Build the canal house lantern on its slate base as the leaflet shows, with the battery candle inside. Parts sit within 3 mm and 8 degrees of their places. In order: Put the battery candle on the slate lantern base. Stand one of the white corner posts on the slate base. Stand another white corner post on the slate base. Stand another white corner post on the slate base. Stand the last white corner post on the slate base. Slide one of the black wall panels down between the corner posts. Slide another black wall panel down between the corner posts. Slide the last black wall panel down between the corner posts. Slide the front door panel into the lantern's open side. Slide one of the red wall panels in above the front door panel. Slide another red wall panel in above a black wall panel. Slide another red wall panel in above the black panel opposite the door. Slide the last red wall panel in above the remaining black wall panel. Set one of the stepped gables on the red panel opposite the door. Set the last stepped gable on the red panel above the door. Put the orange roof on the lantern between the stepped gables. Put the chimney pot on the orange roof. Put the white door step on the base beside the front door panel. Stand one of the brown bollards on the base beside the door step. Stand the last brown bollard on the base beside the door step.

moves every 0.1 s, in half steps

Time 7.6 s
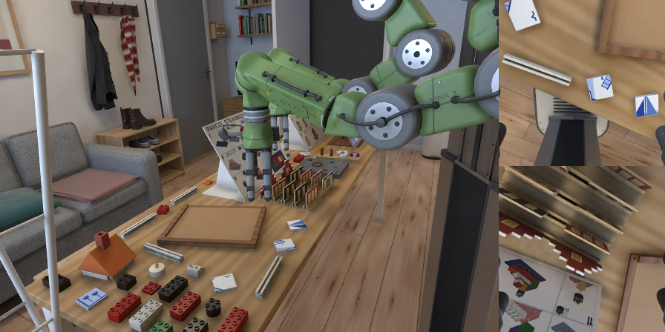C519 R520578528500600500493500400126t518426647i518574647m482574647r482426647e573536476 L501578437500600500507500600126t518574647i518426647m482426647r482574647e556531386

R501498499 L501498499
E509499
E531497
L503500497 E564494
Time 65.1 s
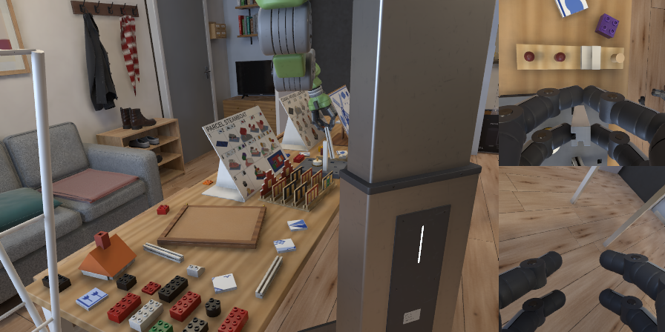C519 R638661554496542591579446528029t518477647i518522647m482522647r482478647e609566482 L578587607534594504583472452000t519508644i518494644m482486647r482513647e538517530

Li500497501r500494498
L500498497t500497499i500504498m500510496r500489496
L503502500495500503500t500486494i500518490m500524488r500476488
L504506501491500505500t500478488i500529481m500535479r500465478
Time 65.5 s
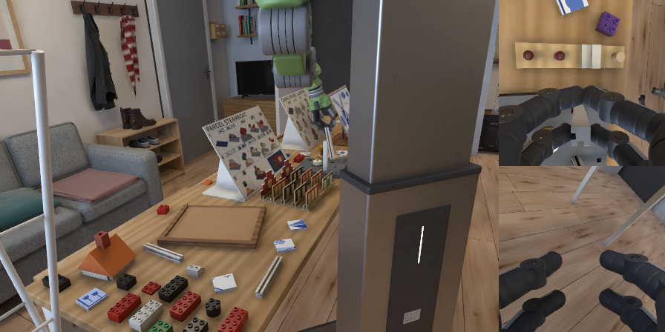C519 R638661554496542591579446528029t518477647i518522647m482522647r482478647e609566482 L578588607532595501584472453000t519506644i518495644m482486646r482512647e539516532

L503506502491500505500t500481489i500526483m500534480r500466479
L501506498493500505500t500489494i500517491m500525488r500475487
Lt500496498i500507497m500515494r500485494
L498498493499500502500t500503501i500497501m500505498r500495498
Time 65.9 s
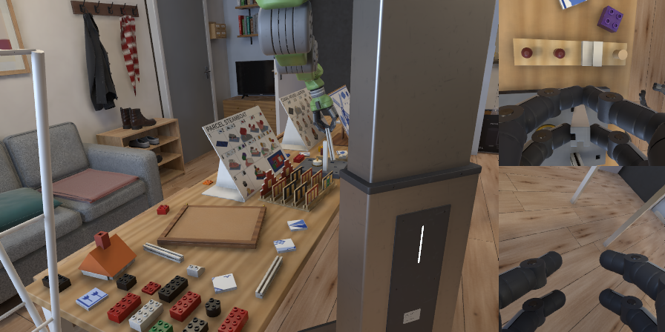C519 R638661554496542591579446528029t518477647i518522647m482522647r482478647e609566482 L579589608530595497584473454000t519506644i518495644m482486646r482512646e541511536

Lt500504501i500496501m500505498r500495498
L498498496i500497501m500506498
Lt500498499i500504499m500511496r500490496
Lt500487494i500518491m500524489r500476489
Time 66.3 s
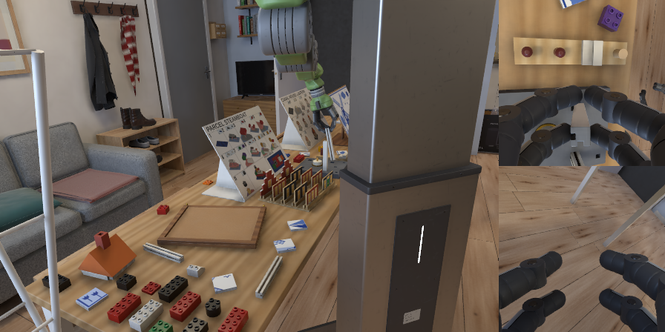C519 R638661554496542591579446528029t518477647i518522647m482522647r482478647e609566482 L579589608529596497584473454000t519508644i518494644m482486646r482513647e541511536

Lt500478488i500530481m500535480r500465479
Lt500479488i500528481m500536479r500464478
Lt500487493i500519489m500528486r500473486
Lt500494497i500510495m500518492r500482492
Lt500501500i500499500m500508497r500492497
Lt500504501i500496502m500505499r500495499
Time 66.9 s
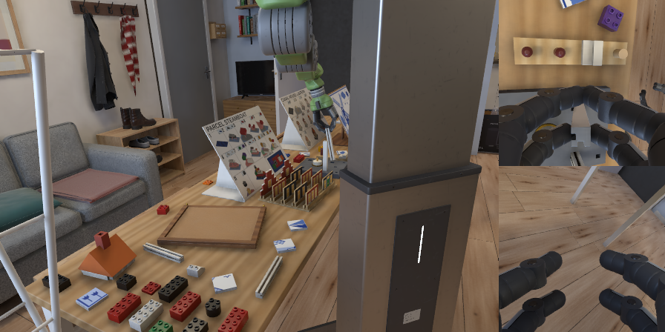C519 R638661554496542591579446528029t518477647i518522647m482522647r482478647e609566482 L579589607529596497584473454000t519506644i518495644m482486646r482513647e541511536

Lr500494498
Li500498501m500506498r500494498
Lt500490496i500513493m500520491r500480491
Lt499480490i500527484m500532482r500468482
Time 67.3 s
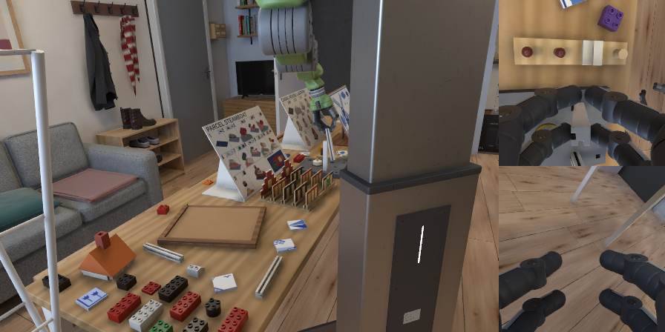C519 R638661554496542591579446528029t518477647i518522647m482522647r482478647e609566482 L579589608529596497584473454000t519508644i518494644m482486647r482513647e541511536

Lt499479487i500529480m500536478r500463477
Lt500487493i500519489m500528486r500472485
Lt500494497i500510495m500518492r500482492
Lt500502500i500500501m500508497r500492496
Lt500504501i500496502m500505499r500495498
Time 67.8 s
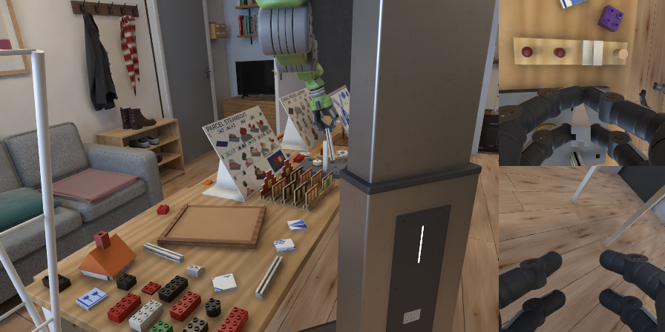C519 R638661554496542591579446528029t518477647i518522647m482522647r482478647e609566482 L579589608529596497584473454000t518507644i518494644m482486646r482513647e541511536

hold
Lm500506498
Lt500490496i500513493m500520491r500480491
Lt500481490i500526484m500532482r500468482
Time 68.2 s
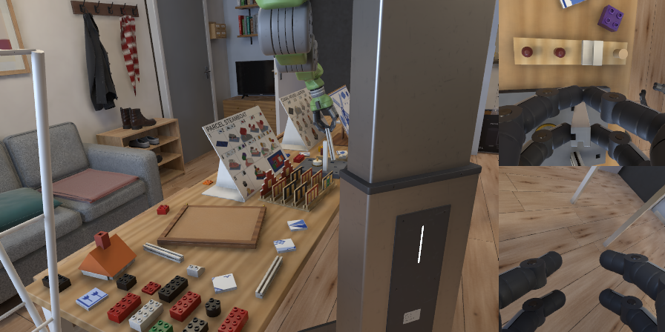C519 R638661554496542591579446528029t518477647i518522647m482522647r482478647e609566482 L579589608529596497584473454000t519506643i518495644m482486646r482513646e541511536

Lt500479488i500529480m500536478r500464478
Lt500487493i500519489m500528486r500472485
Lt500495497i500510495m500518492r500482492
Lt500502501i500500501m500508497r500492497
L498498493t500504501i500496502m500505498r500495498 B501499501
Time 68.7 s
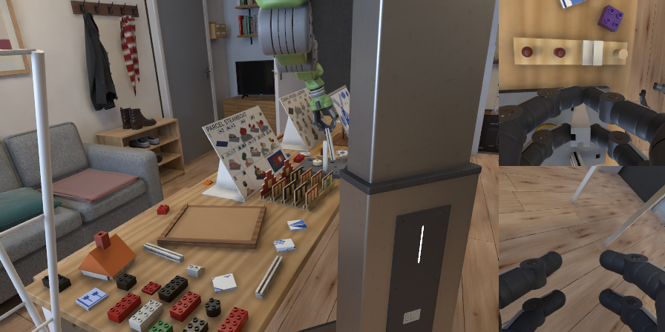C519 R638661554496542591579446528029t518477647i518522647m482522647r482478647e609566482 L579589607529596497584473454000t519507644i518494644m482486646r482513647e541511536

L497498490 B502498501
L499498489m500506498r500494498 B503497502
L500498487500502500500t500490495i500513493m500520491r500480491 B504495503
L500498484t500481490i500526484m500532483r500468482 B505494505
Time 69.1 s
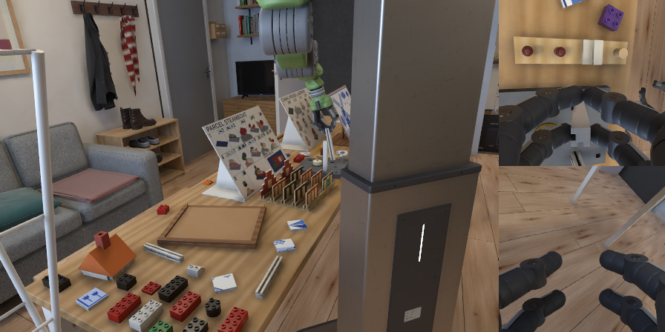C519 R638661557496542591579446529029t518477647i518522647m482522647r482478647e610566484 L579589607529596497584473454000t519506643i518495643m482486646r482513646e541511536

L499498482500502500500t500479488i500529480m500536478r500464477 B506493505
L499498479500502500500t500487494i500519489m500528486r500472485 B507492506
L499498476500504500500t500495498i500510496m500518493r500482492 B508491506
L500500474t500502501i500500501m500508497r500492497 B508490507
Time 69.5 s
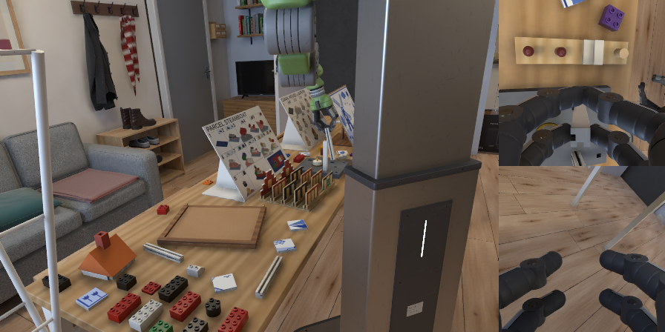C519 R639661562494542591578446530029t518477647i518522647m482522647r482478647e612566488 L578589607529596497584473454000t519506643i518495644m482486647r482512646e542513536

L500500472498502499500t500504501i500496502m500505498r500495498 B509489508
L499498470498504499500 B510488508
L499498470500504500500m500506498r500494498 B510488508
L499498470500504500500t500491496i500513493m500520491r500480491 B510488509
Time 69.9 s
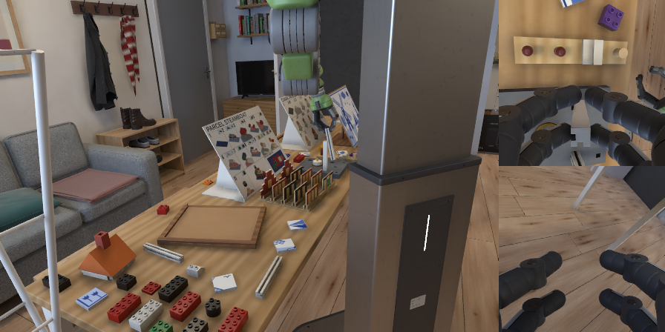C519 R640661569492542590577446532029t518477647i518522647m482522647r482478647e615566494 L579589607529596497585473454001t519509644i518492645m482486647r482513647e543517534

L501498469t500481490i500527483m500532482r500468482 B510488509
L498498469500504500500t500479488i500529480m500536478r500464478 B511487509
L498500469500504500500t500487493i500519489m500528486r500472485 B511487509
L500500470499504499500t500494498i500509496m500518493r500482492 B511488509
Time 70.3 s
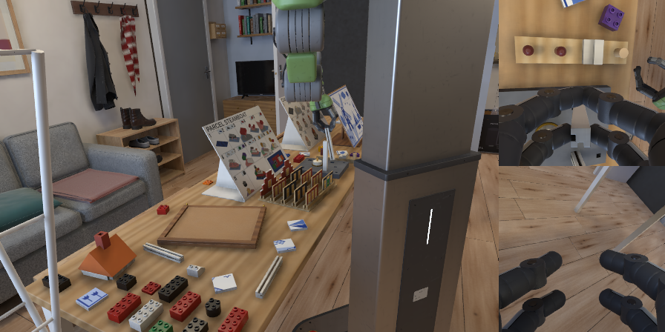C519 R640661577489542590577446534029t518477647i518522647m482522647r482478647e618566502 L578589607529596498585473454000t519506643i518495643m482487646r482512646e544520533

L499500472499504499500t500502501i500499501m500508498r500492497 B510489508
L498498473t500504501i500496502m500505498r500495498 B510489508
L498498473500502500500m500506498 B509489508
L499498475500504500500r500494498 B508490507
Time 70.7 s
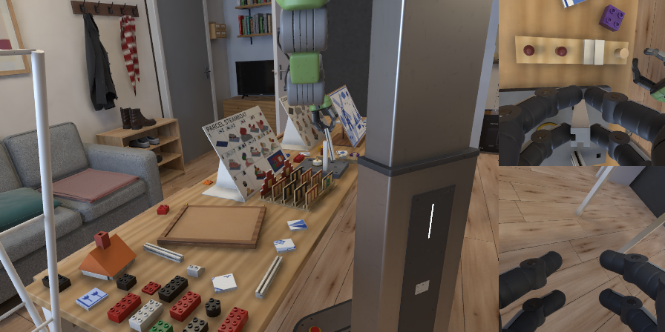C519 R641661584487542590576446536029t518477647i518522647m482522647r482478647e620566508 L578589607530595498585472454001t519509644i518492645m482485647r482513647e545521533

L501498476t500490496i500513493m500520491r500480491 B507491506
L501498479500502500500t500481490i500526484m500532482r500468482 B507492506
L498498482t500479488i500529481m500536478r500464478 B506493505
L497498486500502500500t500487493i500519489m500528486r500472485 B505494504
